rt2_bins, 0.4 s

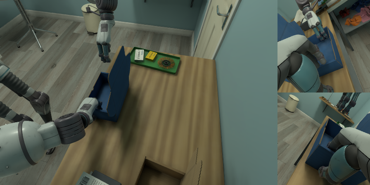R 671 -105 828, 1 23 -97, -2 97 23, 4, tips 21 47 151, 30 72 154, 5 72 154. L 643 199 946, 5 0 -100, -19 98 -1, 62, tips 21 -17 153, 30 -99 155, 6 -99 154. Base. Camera 968 -471 1529, -14 61 -78, 97 23 0

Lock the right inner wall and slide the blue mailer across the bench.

0 128 128 128 128 128 128 255 128 128 128 128 128 128 128 127 127 128 128 128 128 128 128 123 128 128 128 128 128 128 128 128 128 170 128 128
